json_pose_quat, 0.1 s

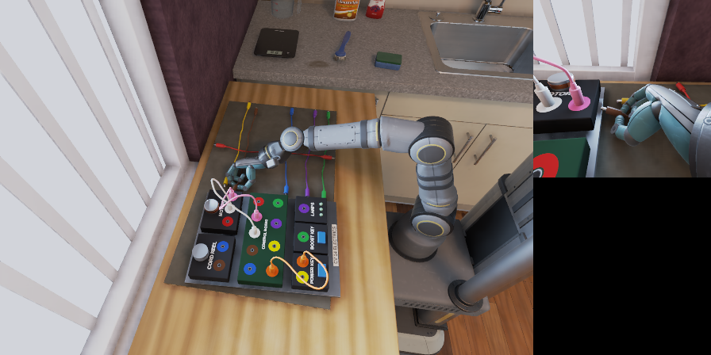R 607 11 907, 26 62 -74, 92 -39 0, 0, tips 15 31 89, 15 49 90, 5 37 58. Base. Camera 448 507 1623, 9 -61 -79, -99 -14 -1
{"arm": {"position": [0.607, 0.011, 0.907], "rotation": [0.197, -0.779, -0.515, -0.300], "gripper": 0.000, "thumb": [0.015, 0.031, 0.089], "index": [0.015, 0.049, 0.090], "middle": [0.005, 0.037, 0.058]}, "base": [0.000, 0.000, 0.000]}

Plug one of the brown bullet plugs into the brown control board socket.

{"arm": {"position": [0.608, 0.012, 0.919], "rotation": [0.197, -0.779, -0.514, -0.300], "thumb": [0.015, 0.036, 0.088], "index": [0.016, 0.045, 0.089], "middle": [0.005, 0.037, 0.056]}}
